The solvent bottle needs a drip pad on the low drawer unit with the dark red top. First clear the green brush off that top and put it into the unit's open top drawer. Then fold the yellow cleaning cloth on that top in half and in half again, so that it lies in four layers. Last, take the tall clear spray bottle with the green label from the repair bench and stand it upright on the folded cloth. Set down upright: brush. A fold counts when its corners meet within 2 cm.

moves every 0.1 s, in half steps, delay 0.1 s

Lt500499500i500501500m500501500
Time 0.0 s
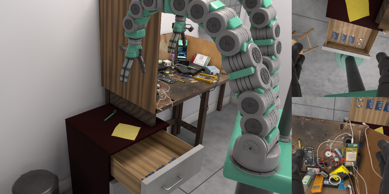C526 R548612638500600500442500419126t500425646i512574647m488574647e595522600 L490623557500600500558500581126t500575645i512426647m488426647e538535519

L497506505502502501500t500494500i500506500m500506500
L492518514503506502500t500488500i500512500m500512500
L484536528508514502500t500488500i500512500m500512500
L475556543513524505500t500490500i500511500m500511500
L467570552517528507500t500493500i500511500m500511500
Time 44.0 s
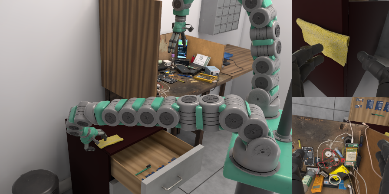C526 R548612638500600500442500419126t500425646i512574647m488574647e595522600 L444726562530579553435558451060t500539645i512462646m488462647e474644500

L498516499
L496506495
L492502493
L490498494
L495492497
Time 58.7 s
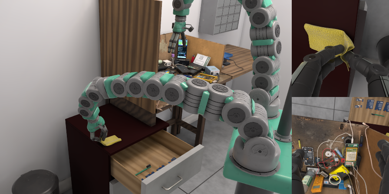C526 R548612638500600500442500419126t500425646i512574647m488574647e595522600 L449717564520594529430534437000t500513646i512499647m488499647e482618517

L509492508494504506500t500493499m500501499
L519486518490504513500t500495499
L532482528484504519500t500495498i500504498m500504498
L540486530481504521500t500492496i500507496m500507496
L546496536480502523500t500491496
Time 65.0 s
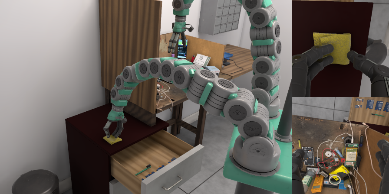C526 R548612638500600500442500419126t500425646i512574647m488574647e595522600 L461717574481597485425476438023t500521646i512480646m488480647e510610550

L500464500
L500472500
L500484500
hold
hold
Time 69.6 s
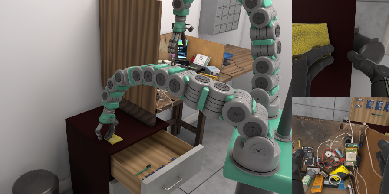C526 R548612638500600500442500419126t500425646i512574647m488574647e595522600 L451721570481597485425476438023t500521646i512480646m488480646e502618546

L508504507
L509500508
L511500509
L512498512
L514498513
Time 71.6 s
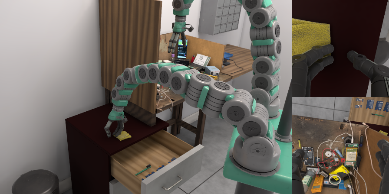C526 R548612638500600500442500419126t500425646i512574647m488574647e595522600 L462721580481597485425476438023t500521646i512480646m488480646e510616553

L534466501
L541470501
L535476500
L520486502
hold
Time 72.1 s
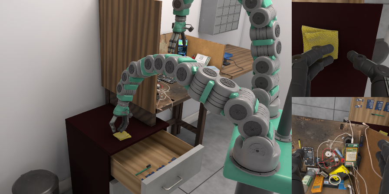C526 R548612638500600500442500419126t500425646i512574647m488574647e595522600 L469713581481597485425475438023t500521646i512480646m488480646e517606555

hold
hold
L506502506503500495500
L516504512508502491500
L525506521512504484500
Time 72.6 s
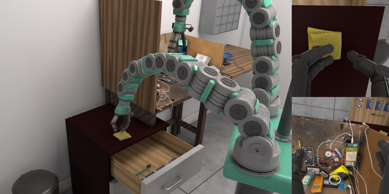C526 R548612638500600500442500419126t500425646i512574647m488574647e595522600 L471713582483598486425478438023t500521646i512480646m488480646e516606555

L532508528517504480500
L536510530519504476500
L536510530519504476500
L528508523516504481500
L520504517512504488500
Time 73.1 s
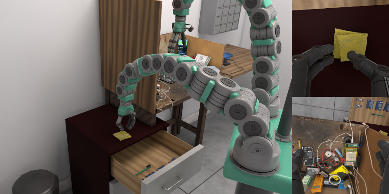C526 R548612638500600500442500419126t500425646i512574647m488574647e595522600 L480716590502600502420503440023t500521646i512480646m488480646e512607551

L511502509506502494500
hold
hold
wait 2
L485506505505500491500
L471510513511500485500
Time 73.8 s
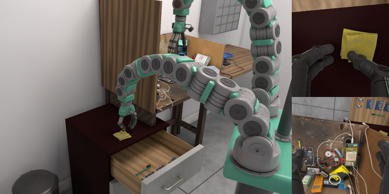C526 R548612638500600500442500419126t500425646i512574647m488574647e595522600 L482716591506600505420507441023t500521646i512480646m488480646e510608550

L465516516512500484500
L472518516510500487500
L487520514507500492500
L501516510
L508510510
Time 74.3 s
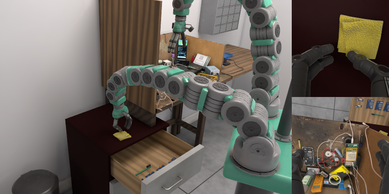C526 R548612638500600500442500419126t500425646i512574647m488574647e595522600 L476720595517598512421520442023t500521646i512480646m488480646e501619546

L513506510
L510506506
L507508504
L503506502
L503506502
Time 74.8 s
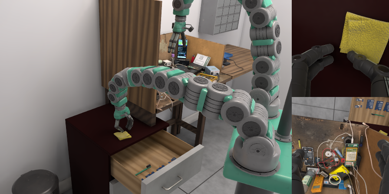C526 R548612638500600500442500419126t500425646i512574647m488574647e595522600 L478722596516598512421521442023t500521645i512480646m488480646e502620547

hold
hold
L503498499t500502501
L503492499
L509482493497500505500t500502501
L515474486492500509500t500501500
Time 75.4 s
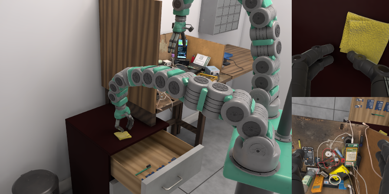C526 R548612638500600500442500419126t500425646i512574647m488574647e595522600 L478721597516598512421520442023t500521646i512480646m488480646e502619548

L521472480489500515500
L518478478488500516500
L514488485t500499500
hold
L500500500
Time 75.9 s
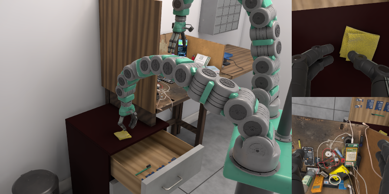C526 R548612638500600500442500419126t500425646i512574647m488574647e595522600 L482716592506600505420508441024t500522646i512480646m488480646e511607551

hold
L498502499499502502500
L492508498496510507500
L487514495494518510500
L482520494493524512500
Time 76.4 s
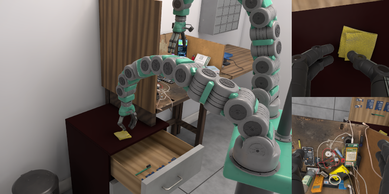C526 R548612638500600500442500419126t500425646i512574647m488574647e595522600 L481718591502600502416503446023t500521646i512480646m488480646e512609552

L482522494493524512500
L488520497495518509500
L496518500
L498516499
L501514498
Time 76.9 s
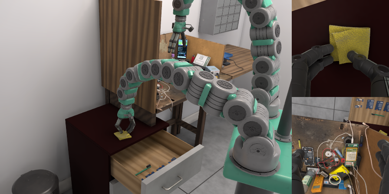C526 R548612638500600500442500419126t500425646i512574647m488574647e595522600 L478723591496600498410496457023t500521646i512480646m488480646e512614553

hold
hold
Lt500499500i500501501m500501501
Lt500496499i500501500m500502500
L502504501t500493498i500504499m500505499
Lt500493498i500504499
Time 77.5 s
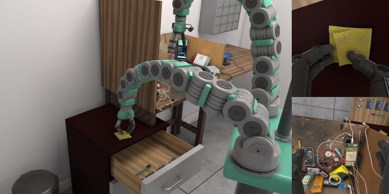C526 R548612638500600500442500419126t500425646i512574647m488574647e595522600 L478723591496600499410496457019t500518645i512482646m488482646e512614553

Li500504499m500504499
Lt500496499m500503499
L503502499499500502500t500498500i500502500
L504502500t500499500m500501500
Lm500501500
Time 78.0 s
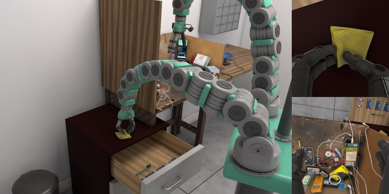C526 R548612638500600500442500419126t500425646i512574647m488574647e595522600 L479724591496600498410495457009t500513644i512486645m488486645e513614554

L503500502t500498499i500501500m500501500
Lm500502500
L503500502499500502500i500501500
Lt500498500i500501500
L502500501
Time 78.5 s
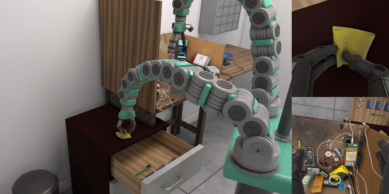C526 R548612638500600500442500419126t500425646i512574647m488574647e595522600 L479724591495600498410495457006t500511643i512487645m488488645e514614554

Li500501500m500501500
Lt500498500
Lt500499500
hold
Lt500500501i500500501
Lt500501501m500499501
Lt500502501i500499501
hold
L500502500501500498500
L500500500503500495500
L500500500505500491500t500502501m500499501
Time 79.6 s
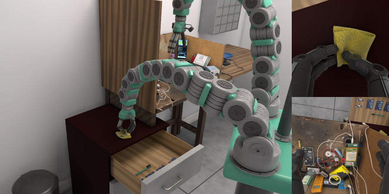C526 R548612638500600500442500419126t500425646i512574647m488574647e595522600 L479723591496600499410496457006t500512645i512488646m488488646e513614554

L502500501505500491500t500504501i500497501m500497501
L502500501502500492500t500507501i500495501m500495501
L503500502502500492500t500505501i500497501m500497500
L503500502504500493500t500508500i500495500m500495500
L504500500504500493500t500505500i500498500m500498500
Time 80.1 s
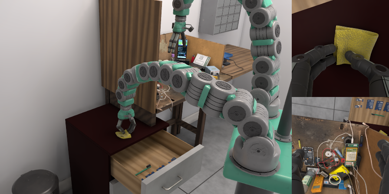C526 R548612638500600500442500419126t500425646i512574647m488574647e595522600 L480723592503600501410503457015t500517646i512484647m488484647e510615552

L504500500504500493500t500509500i500494500m500495500
L503500502503500495500t500505500i500497500m500497500
L503494502501500494500t500507500i500495500m500495500
L503486502t500505500i500497500
L506478501501494498500t500503500
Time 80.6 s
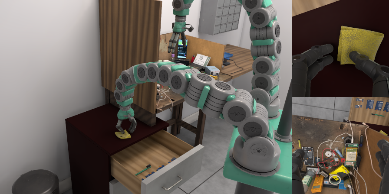C526 R548612638500600500442500419126t500425646i512574647m488574647e595522600 L481722592509600504410509457032t500527645i512478647m488478647e508615550

L510470503499488502500t500498500
L517470503498482503500
L520472502498480503500t500497500
L511482502499486502500
hold
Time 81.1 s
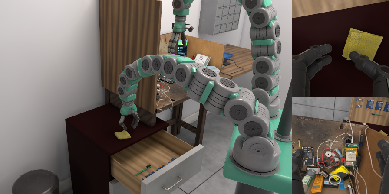C526 R548612638500600500442500419126t500425646i512574647m488574647e595522600 L485715592506600504416507446031t500525645i512477647m488477647e513607551

hold
L500504500498492499500t500498500i500503500m500504500
L498506499496482500500t500496500i500505500m500506500
L497508498494474499500t500496500i500505500
L495510497492468498500t500496500i500504500
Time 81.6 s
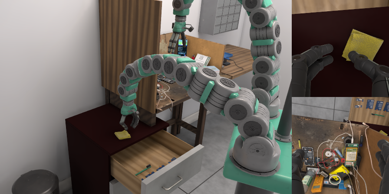C526 R548612638500600500442500419126t500425646i512574647m488574647e595522600 L484716592506600502424506436023t500521645i512481647m488481647e513608553

L497510498493464496500i500502499m500503499
L496510500493464496500i500501500m500501500
L494510499492466498500i500502499m500502499
L497512498492466498500t500499500i500500501m500499500
L498512496492466498500
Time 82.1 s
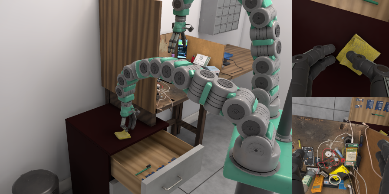C526 R548612638500600500442500419126t500425646i512574647m488574647e595522600 L483719592509600498448503415018t500519645i512483646m488484646e510612554

L495512497493468496500
L495516497495480497500
L494516499498490499500
L496514500
L496512500
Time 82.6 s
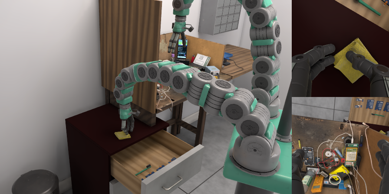C526 R548612638500600500442500419126t500425646i512574647m488574647e595522600 L482723591512599496463500407018t500518645i512483647m488483646e508617555

hold
L498504499500498500500t500502500i500498499m500498500
L501504498500488500500t500503500
L505502496500478500500t500505501i500497500m500496501
L505502496500474500500t500506501i500497500m500495501
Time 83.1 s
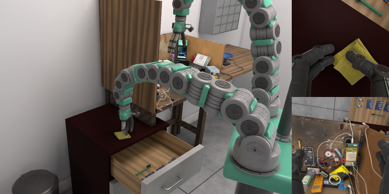C526 R548612638500600500442500419126t500425646i512574647m488574647e595522600 L482723591512599497471500404021t500519645i512481646m488481646e508617555

L505502496500476500500t500506501
L504502498498486499500t500506501m500495500
Lm500499500
Lt500503501
Lm500501500
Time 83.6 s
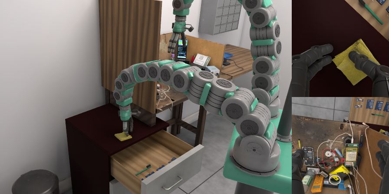C526 R548612638500600500442500419126t500425646i512574647m488574647e595522600 L483723590512599497481500402028t500524645i512479646m488477647e508616555

L501502498502500501500t500500501i500502500m500503500
L502502497509500508500t500499500m500502500
L502500492518502513500t500495499i500504499m500504499
L502502489515504511500t500493498i500505499m500505499
L500502488507504504500t500496500i500504500m500505500
L499504495499502497500t500498501
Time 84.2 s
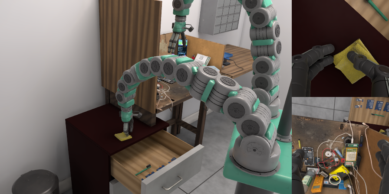C526 R548612638500600500442500419126t500425646i512574647m488574647e595522600 L483723589506600505480506402021t500519644i512482646m488481646e511610552

L499504497492500493500t500498502i500502501m500503501
L497504501488498488500t500502501i500499500m500499500
L499504502488496488500t500499500i500503499m500503499
L501506498492484493500t500497499i500504499m500505499
L504506498498470496500m500504499
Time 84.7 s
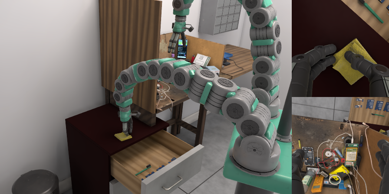C526 R548612638500600500442500419126t500425646i512574647m488574647e595522600 L482723589513599499482501402013t500516645i512485646m488485646e508615553

L505504496501464498500t500499500i500501500m500501500
L506504497500466500500t500503501i500496501m500496501
L505504499500478500500t500506501i500494501m500494501
L503502499500490500500t500506502m500494502
Lt500507502m500494501
